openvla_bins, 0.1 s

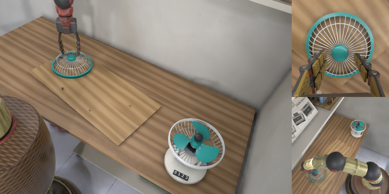R -401 -247 1216, -12 69 72, -98 3 -19, 64. Camera 866, 12 -68 -72

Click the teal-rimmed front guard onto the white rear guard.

128 128 128 128 128 128 124
